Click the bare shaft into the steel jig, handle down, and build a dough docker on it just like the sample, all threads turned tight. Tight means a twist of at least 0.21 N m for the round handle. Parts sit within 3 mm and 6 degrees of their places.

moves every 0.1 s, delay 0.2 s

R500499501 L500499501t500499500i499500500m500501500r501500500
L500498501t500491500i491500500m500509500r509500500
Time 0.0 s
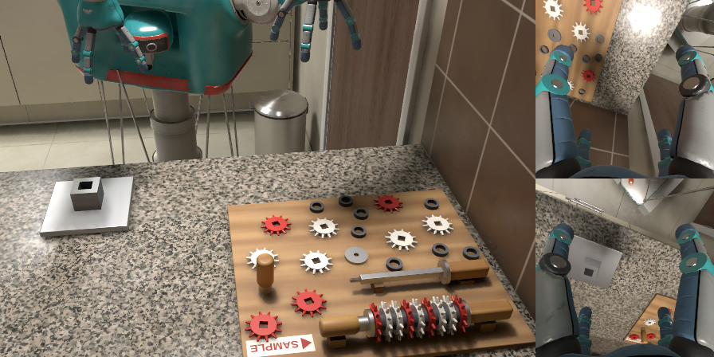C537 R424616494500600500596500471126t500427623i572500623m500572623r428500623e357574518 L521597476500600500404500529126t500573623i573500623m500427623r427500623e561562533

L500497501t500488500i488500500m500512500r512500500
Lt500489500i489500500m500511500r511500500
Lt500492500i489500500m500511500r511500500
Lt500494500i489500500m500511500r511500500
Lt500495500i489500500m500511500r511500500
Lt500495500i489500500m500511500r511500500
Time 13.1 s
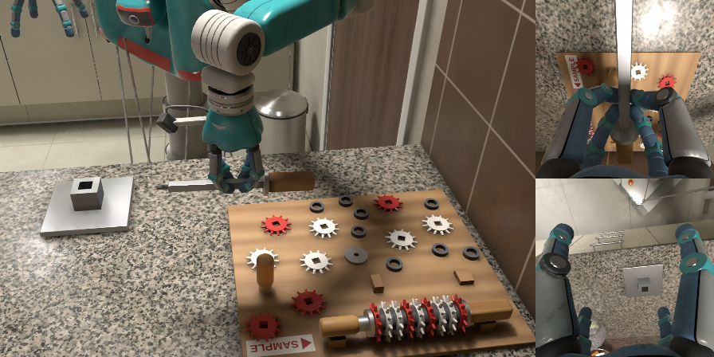C537 R393603512500600500571500429126t500427623i572500623m500572623r428500623e346575561 L487623409500600500421500561013t500512621i513500621m500486622r487500622e530572466

L458482526
L458481527
L459481528
L462482529
L466483528500500501500
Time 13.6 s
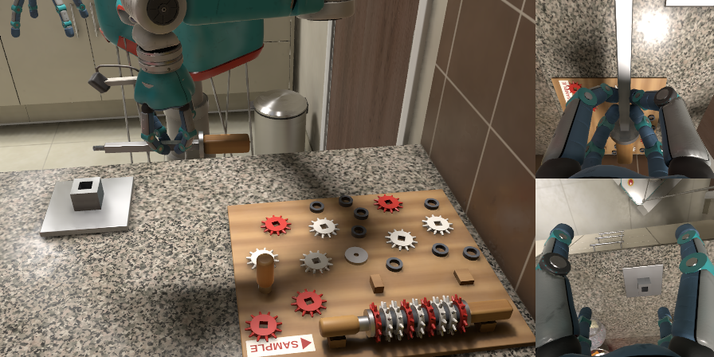C537 R393603512500600500571500429126t500427623i572500623m500572623r428500623e346575561 L463614422500600500421500561013t500512621i513500621m500486622r487500622e522571462

L473486522
L482490516
L491494509
hold
hold
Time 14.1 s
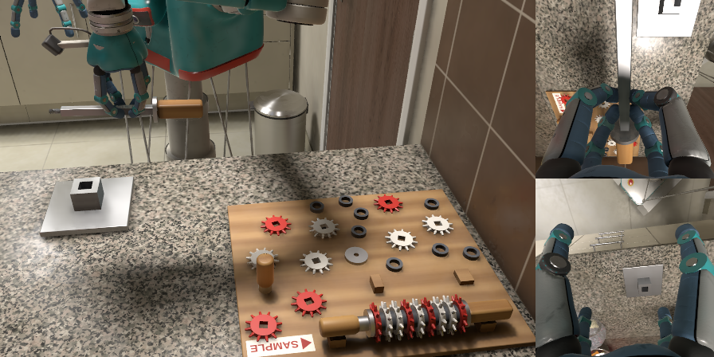C537 R393603512500600500571500429126t500427623i572500623m500572623r428500623e346575561 L446607434500600500421500561013t500512621i513500621m500486622r487500622e513571457

hold
hold
hold
L501499501
L501499501500500499500
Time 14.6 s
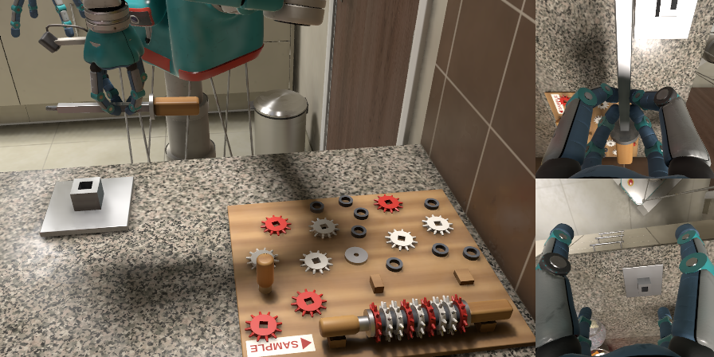C537 R393603512500600500571500429126t500427623i572500623m500572623r428500623e346575561 L446607435500600500421499561013t500512621i513500621m500486622r487500622e512571457

hold
hold
L491498497499500505500
L480500493498500512500e500500500
L474502491498500515500
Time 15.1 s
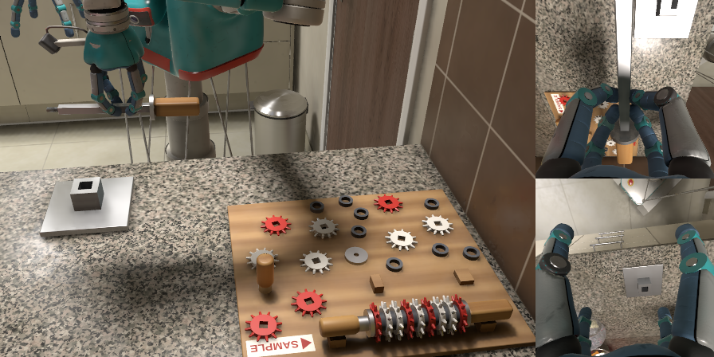C537 R393603512500600500571500429126t500427623i572500623m500572623r428500623e346575561 L446608435500600500421500561013t500512621i513500621m500486622r487500622e512571457

L473503490498500517500
L473503490498500517500
L474503492498500518500
L475504494498501518500
L477504496497501518500t500475481r535501467
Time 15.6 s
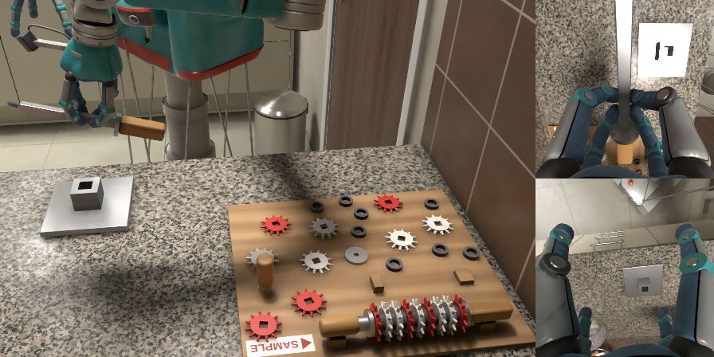C537 R393603512500600500571500429126t500427623i572500623m500572623r428500623e346575561 L431610429473596497424480561013t500512621i513500621m500486622r487500622e512574456

L479504499497500517500
L481503501498500518500
L484503503498500518500
L487504505498500518500
L489503509498500518500
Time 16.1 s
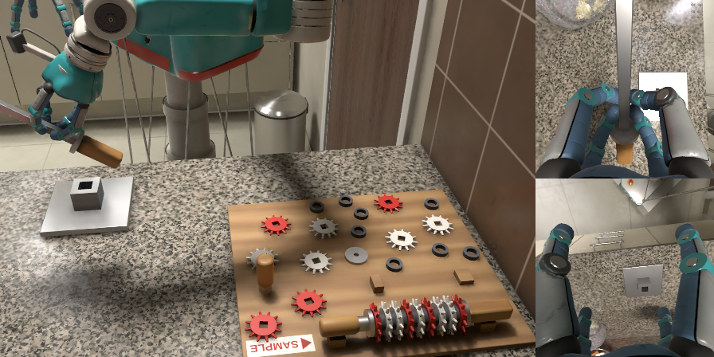C537 R393603512500600500571500429126t500427623i572500623m500572623r428500623e346575561 L418612427442581493434459563013t500512621i513500621m500486622r487500622e515578457

L491504512498500518500
L493504515498500517500
L496503517498500518500
L499503520497500518500
L502504523497501518500
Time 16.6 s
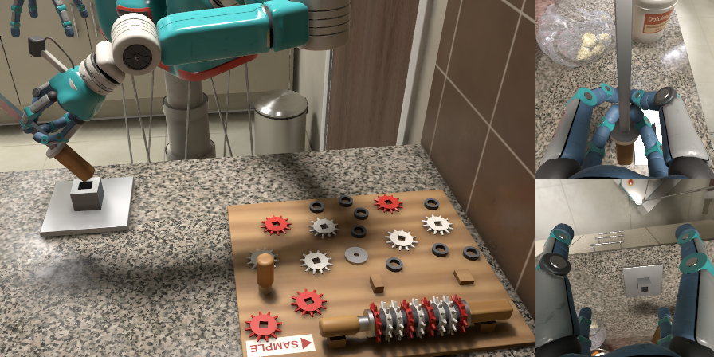C537 R393603512500600500571500429126t500427623i572500623m500572623r428500623e346575561 L411615431419558490451442565012t500512621i513500621m500486622r487500622e522582460

L504504525498501518500
L505504526498500518500
L508504528498500518500
L510504529498500517500
L509509526499500515500
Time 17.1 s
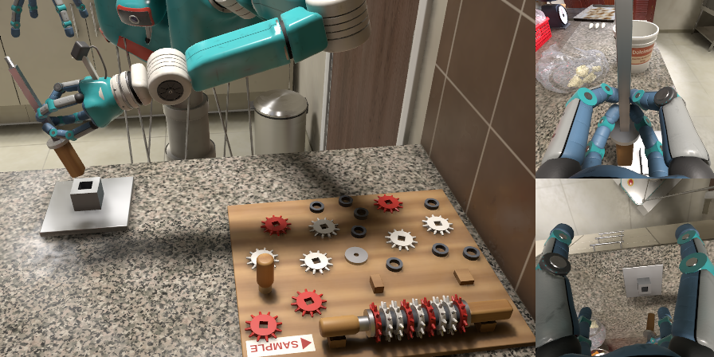C537 R393603512500600500571500429126t500427623i572500623m500572623r428500623e346575561 L412618445404524489475432569012t500512621i513500621m500487622r487500621e531583465

L507513521499500512500
L505516513499500508500
L503516507
L501510503
hold
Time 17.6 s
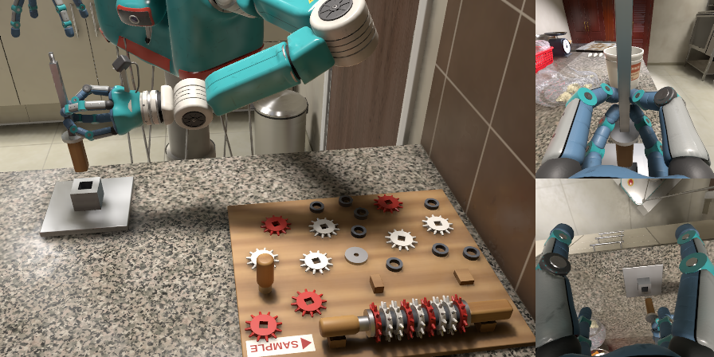C537 R393603512500600500571500429126t500427623i572500623m500572623r428500623e346575561 L415624455401503488490430570012t500512621i513500621m500487621r487500621e532590465

L500498501500500501500
L500498501
hold
L501499501
L499504502500501500500
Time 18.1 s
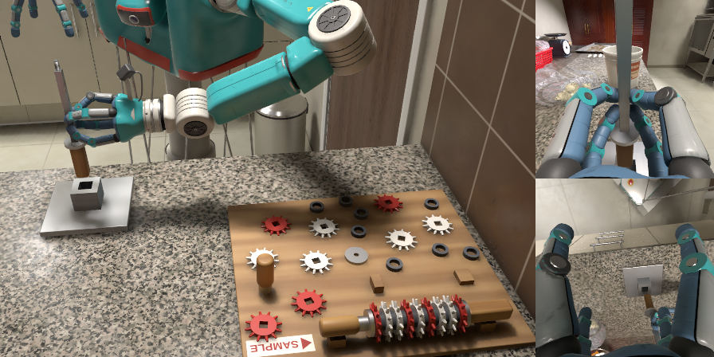C537 R393603512500600500571500429126t500427623i572500623m500572623r428500623e346575561 L415627455401501488491430570012t500512621i513500621m500487621r487500621e532593465

L498510504500502500500
L498512504500502500500
L499511504500502501500
L500509503
L500507502
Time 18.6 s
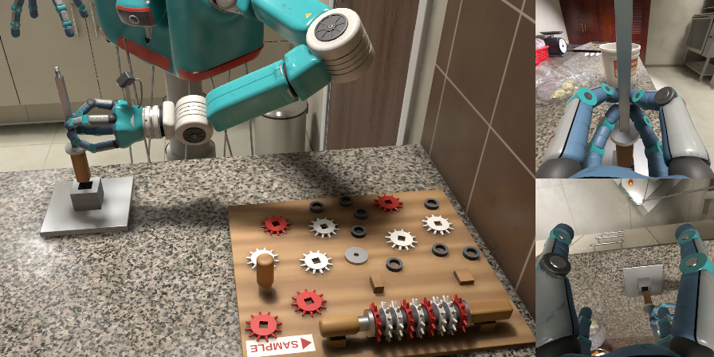C537 R393603512500600500571500429126t500427623i572500623m500572623r428500623e346575561 L414632456400501490492429570012t500512621i513500621m500487621r487500621e531597464

L500506500i464501468r535501468
L500505501
L501502501
hold
hold
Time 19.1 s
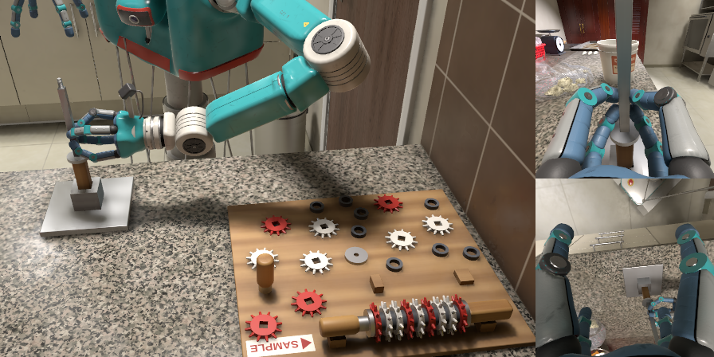C537 R393603512500600500571500429126t500427623i572500623m500572623r428500623e346575561 L414637457400501491494429570012t500512621i513500621m500487621r487500621e530601464

Li464501468r535501468
L500500501i464501468r535501468
L500506501i464501468r535501468
L500512501i464501468r535501468
L501515501i464501468r535501468
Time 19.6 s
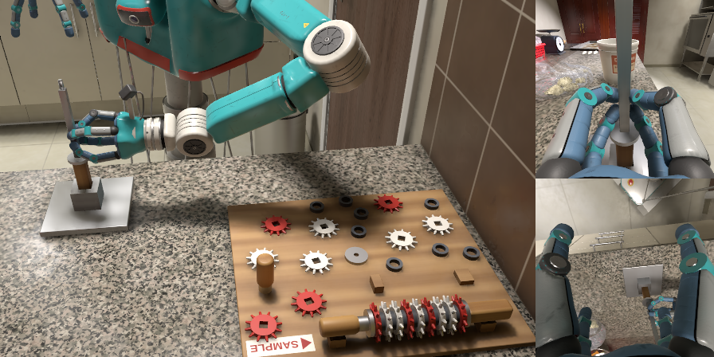C537 R393603512500600500571500429126t500427623i572500623m500572623r428500623e346575561 L414637457400501491494429571012t500512621i513500621m500487621r487500621e530601464

L501515501i464501468r535501468
L500512501i464501468r535501468
L500509501i464501468r535501468
L501509501i464501468r535501468
L501513501i464501468r535501469
